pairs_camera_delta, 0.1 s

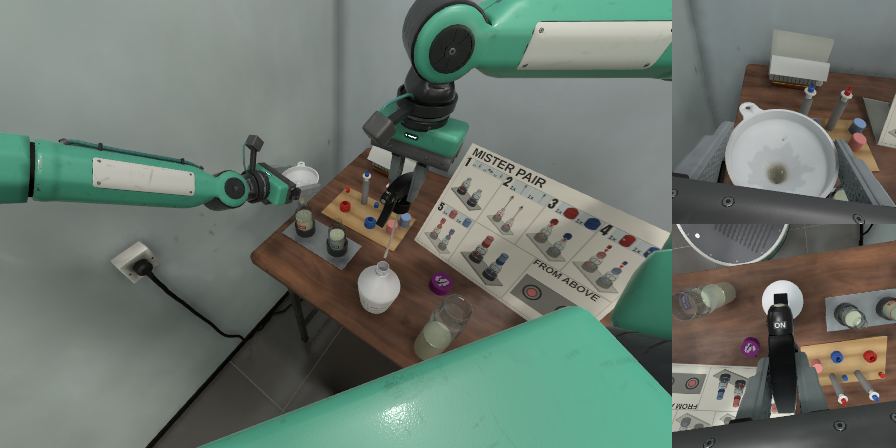R 107 -55 444, 0 65 76, -83 -42 36, 21. L -87 -113 695, 61 -24 75, 73 53 -43, 92. Base. Head -18 49. Camera 666, 0 -65 -76

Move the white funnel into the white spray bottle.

R: position x=-1 y=+0 z=+0 rotation rx=+0.0 ry=+0.0 rz=+0.0 grip=-21 | L: position x=-1 y=-15 z=-18 rotation rx=-0.1 ry=+1.3 rz=+1.5 grip=-3 | base forward=+0 left=+0 turn_left=+0.0
